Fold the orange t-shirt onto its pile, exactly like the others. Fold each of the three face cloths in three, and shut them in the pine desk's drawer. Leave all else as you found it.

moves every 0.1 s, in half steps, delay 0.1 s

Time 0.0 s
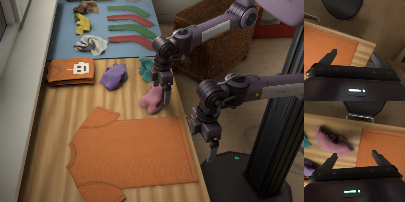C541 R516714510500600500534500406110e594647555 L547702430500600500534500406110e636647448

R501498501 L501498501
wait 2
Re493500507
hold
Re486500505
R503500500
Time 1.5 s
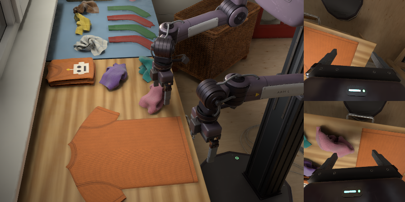C541 R517714510500600500534500406110e585647559 L547703430500600500534500406110e636647448

R480482519500504500500
R469474526500506500500
R462468530500508500500
R458464534499508501500
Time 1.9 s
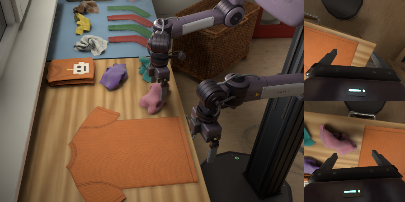C541 R512711513500600500531500405110e582647556 L547703430500600500534500406110e636647448

R454460538500510503500
R449456542501510501500
R445454544501510501500
R442452546500512503500e456486465
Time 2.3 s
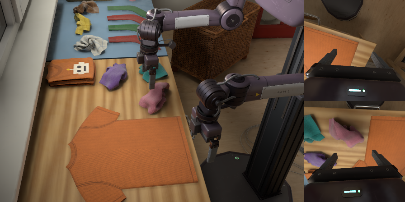C541 R500701523499600500523500403110e577646546 L547703430500600500534500406110e636647448

R440450550500512503500
R438448550501512501500
R439448552501512501500
R439448552500512503500
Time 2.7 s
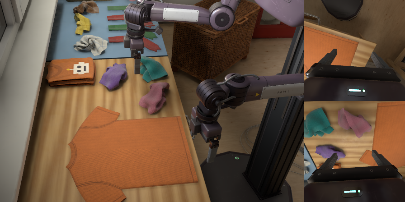C541 R486691533498600500514500401110e566642541 L547703430500600500534500406110e636647448

R440448550500512503500
R442448549501512501500
R443450548501512501500
R446454545500512503500
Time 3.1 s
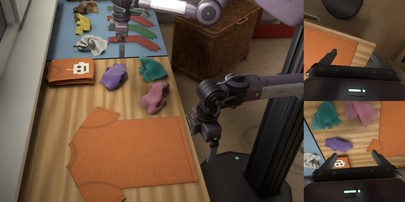C541 R474681543497600500506500400110e557638542 L547703430500600500534500406110e636647448

R449456542500510503500
R455458537500510503500
R461462534500508503500
R465468530501508501500
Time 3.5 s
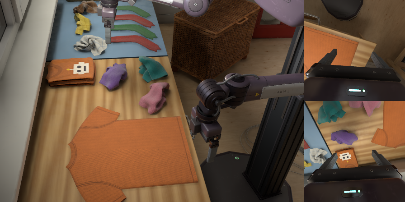C541 R462672552495600500498500400110e547632547 L547703430500600500534500406110e636647448

R469470526501506501500
R483480516500504500500
R494490505
hold
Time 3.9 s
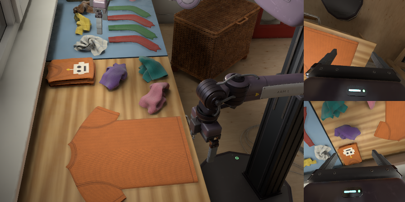C541 R455666558495600500494500400110e540627551 L547703430500600500534500406110e636647448

R504496499500500503500
R504498499
hold
hold
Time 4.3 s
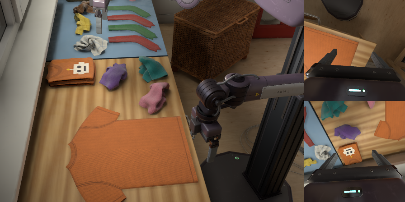C541 R455666558495600500493500400110e540627551 L547703430500600500534500406110e636647448

hold
R504496499
R506494497
hold
hold
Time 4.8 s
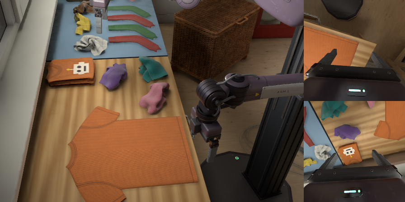C541 R455666558494600500493500400110e541627551 L547703430500600500534500406110e636647448

hold
R510506482500502500496 L507498507500504500496
R518514464500504500490 L511498514500510500490
R524520453501506499500 L515500519500514500500
R527520447501508499483 L516500523500516500483
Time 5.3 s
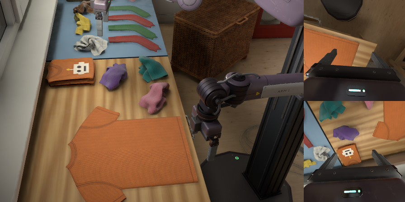C541 R457668554495600500492500400110e542629549 L548702432500600500530500405110e637647448

R529524440499508499500 L516498526500516500500
R530528436499508499491 L519500529500518500491
R532530432499510499500 L519500532501520501500
R533532427499510499492 L522498535501520501491
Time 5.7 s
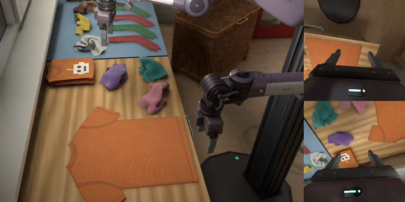C541 R463673542496600501486500401084e548633545 L551703438500600499518499402084e641647448

R534534425500510500500 L522498535500522500500
R536536422500510500490 L523500536500524500491
R537536419499512499500 L521500537500524500500
R538536418499512499492 L521498537500524500491
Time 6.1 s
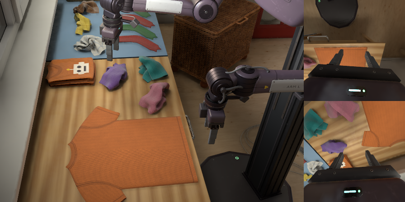C541 R470681525497600501478500403066e555637543 L556703446500600500501500400066e646646447

R537536419500510497500e506500492 L521500537500522500500
R536536422499510499491e500498492 L521500537501522501492
R535534423499510499500 L523498536500522500500
R535534426499510499493 L523498536500522500493
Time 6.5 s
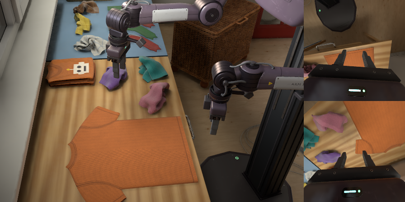C541 R477690507498600501469500405049e557638541 L560702454500600500483500401049e651644445

R532530432499510499500 L520498533500520500500
R530530436499510499494 L517500530500520500494
R526526440500508500500 L516500529500518500500
R524522447500506500496 L516500526501516499496
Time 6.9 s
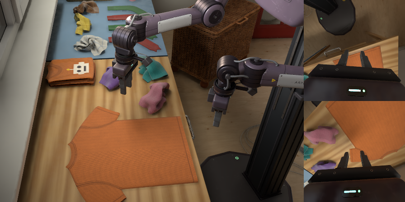C541 R484697492500600501462501408036e558637538 L564702461500600499468499405036e653644442

R521518455497506500500 L513498523501512499500
R518516464497506500500 L511498520500510500500
R512510478 L508498512
L504500504501502501500
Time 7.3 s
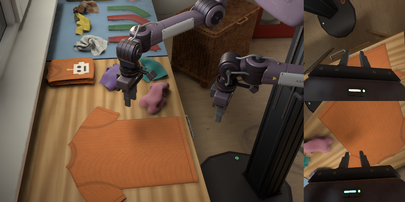C541 R489702481500600500457500410032e557636535 L567702466500600500458500409032e654643440

R501498501500500500500 L501500501
hold
hold
hold
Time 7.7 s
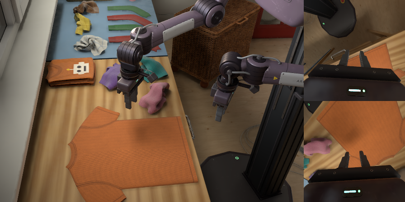C541 R489702480500600500457500410032e557636535 L567702467500600500457500410032e654643441

R503498503 L501498501
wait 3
B502499503
B508497512
L501500501 B516493526
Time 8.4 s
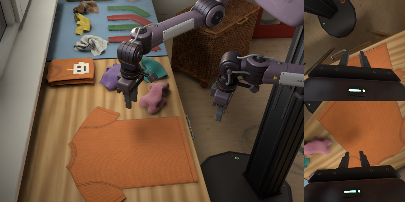C541 R488702480500600500458500409032e556636534 L567702466499600500458500409032e654643441

B524489539
B531487550
B537485560
R499500501 B542484567
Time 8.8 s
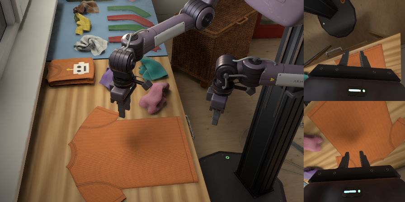C541 R482702465500600500468500405032e543636527 L561702461499600500468500405032e650643445

B545483571
B546482574
B545482573
B544483570
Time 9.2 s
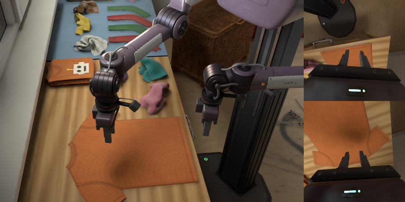C541 R473703435500600500489500401032e520636508 L552702447500600500489500401032e643643451

B540485564
B535487556
B528489545
B520491534
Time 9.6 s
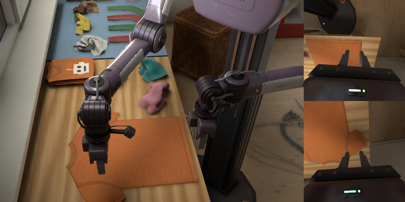C541 R471703405500600500509500400032e503636487 L546702433500600500509500400032e635643455

B512494521
hold
hold
hold
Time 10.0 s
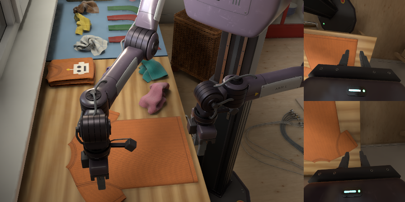C541 R472703395500600501516501401032e499637479 L545702428500600500516500401032e632643456

hold
hold
hold
hold
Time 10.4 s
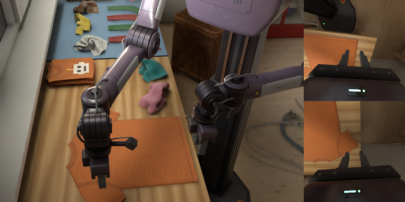C541 R472703396500600500515500401032e498636479 L545702428499600500516500401032e631643456

hold
hold
R501500501 L501500501
R501510501e496508496 L500512500e496514501
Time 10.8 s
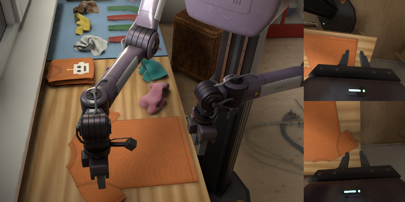C541 R472703396500600500515500401032e498636479 L545702428499600500516500401032e632643456

R500526503e497526497 L500528500e496530501
R500538503e499538499 L500538503e497540500
R500538500e500538497 L500538503e497542500
R501530501e500534497 L501532501e497538500
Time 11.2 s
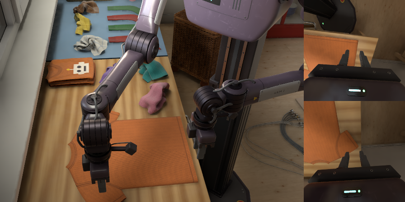C541 R472708396500600500515500401032e498641479 L545708428499600500516500401032e631648456

R501516501e497518497 L501516501e496522501
hold
hold
R501498504
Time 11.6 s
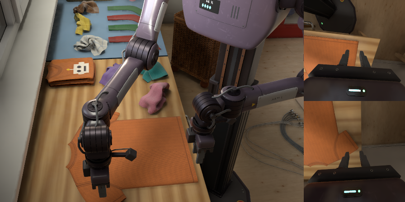C541 R472713395500600500515500401032e498646479 L545712428499600500516500401032e631653456

hold
R500500503 L501500501
R499516501 L501514501
R496534504 L500534503
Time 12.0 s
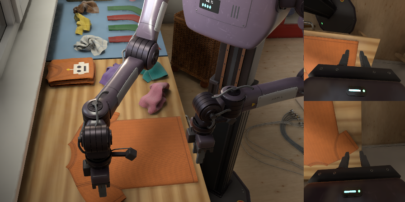C541 R472713396500600500515500401032e498646479 L545712428499600500516500401032e631653456

R493550504 L497552503
R491560505 L497564503500502500497
R491566505499502501500 L498568504500502500497
R491566505 L498566504
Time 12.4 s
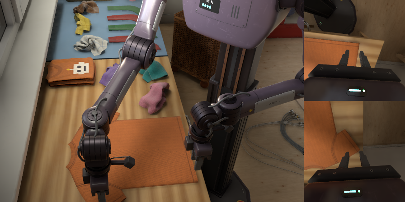C541 R471723396500600501515501401032e495645478 L544723428500600500515500401032e630654455

R493558504 L498560504
R496546504 L499548501
R496528504 L500528500
hold
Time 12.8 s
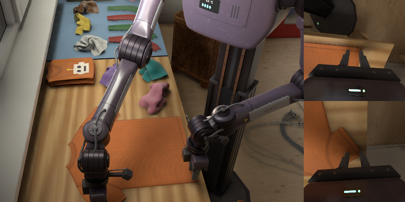C541 R469738397500600500515500401032e493640472 L544737429500600500515500401029e626655454

L501500504
hold
hold
hold
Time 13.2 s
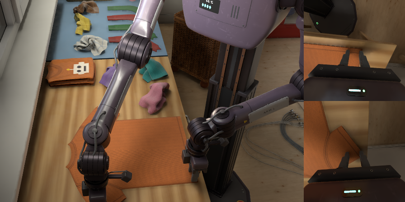C541 R468738397500600500515500401032e493640472 L544738429500600500515500401029e627655454

L500500500
R503502503 L500502500
R503504503 L501504501
R503504503 L501504501
R501504501500500500497 L501504501
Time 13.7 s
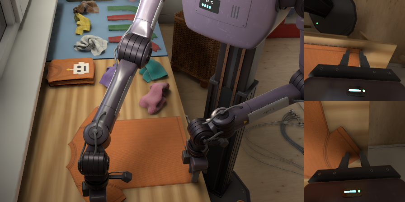C541 R468739397500600500515500401032e493639471 L544739429500600500515500401029e626655454

R501504501 L501504501
R501506504 L500504500
R501506504500500500496 L500504500
hold
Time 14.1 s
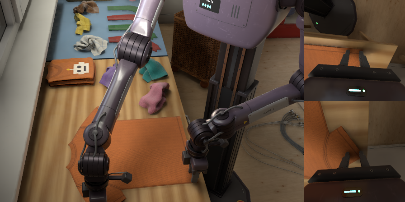C541 R468739396500600500515500401028e493637469 L544739429500600500515500401029e626655454

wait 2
L501504501
hold
R501506507500502500503
hold
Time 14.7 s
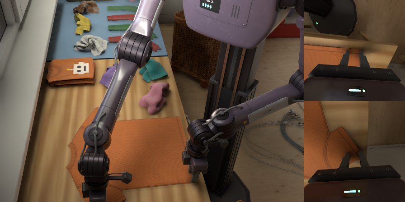C541 R468739396500600500515500401028e493637469 L544739429500600500515500401029e626655454

hold
R503504509501500499494 L501504501500500500496
R501504510 L500504503
R500506511500500500490 L500504506499500499490
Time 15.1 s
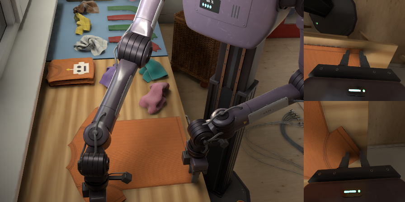C541 R468739396500600500514500401031e493638469 L544739429500600501515501401029e626655454

R500506514 L501504507497500500490
R501506516501500501490 L501504507500500500490
R501504513501500499495 L500504506500500500500
R501504513501500499490 L500504506500500500496
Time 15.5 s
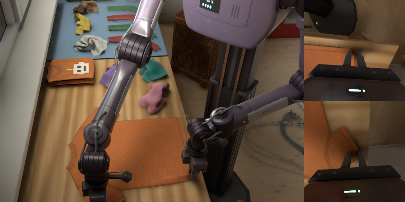C541 R468739397500600499514499401021e493639472 L544739430500600500515500401016e626655453

R501506513 L501504507
R501506516501500501490 L501502507500500500494
R501506516500500500493 L501502507500500500494
R500506514501500499494 L501504507
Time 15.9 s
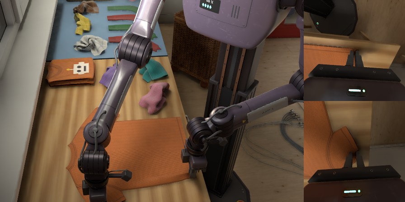C541 R468739398500600499515499401007e493641473 L543739431500600500515500401005e626655454

hold
R501506510
hold
R501508510 L503504503500500500490
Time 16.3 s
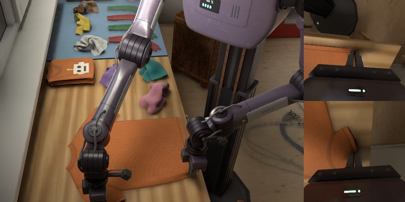C541 R468739399500600499515499401003e493641474 L543739432500600500515500401005e626655453

hold
hold
R501494513500502500500 L500498503496502498500
R499478517497502500500 L501492504494502497500
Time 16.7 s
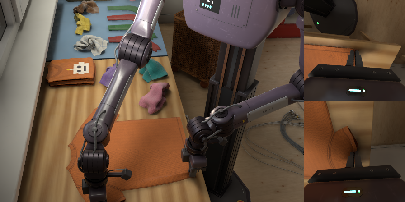C541 R468739399500600499515499401002e493641474 L543739432500600500515500401004e626655454

R499464517 L501488504493500498500
R499458520494500500500 L500486508493500498500
R499458523493500498500 L501484510493500498500
R498458527493500498500 L500484508494500500500
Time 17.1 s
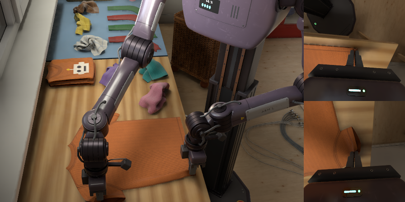C541 R468732403500600496514496401002e495648484 L543737433501600495514495401004e628655449

R496456531494500500500 L500484508492500500500
R496458537493500498500 L498484513492500500500
R494458544493500498500 L500484514493500498500
R494460549493500498500 L498484516493500498500
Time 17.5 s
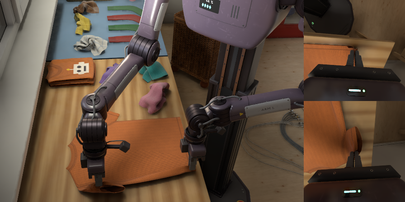C541 R467722410501599490514490401002e499653494 L543733435502599490514489402004e629654443

R495464554493500498500 L498486518490500498500
R494470558492500500500 L498488521490500498500
R492476562490500498500 L499490520490500498500
R491480566492500497500 L498490521492500500500
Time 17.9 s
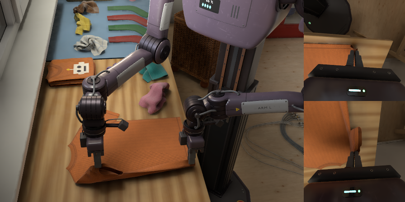C541 R465715422502599483514483402002e509656503 L542730439503598483514482403004e627654435

R491488569493500498500 L498494521493500498500
R494496569492500500500 L499496523492500497500
R494504569492500500500e535500519 L498500524490502498500
R492510568492500500500e528498515 L498502521492500500500
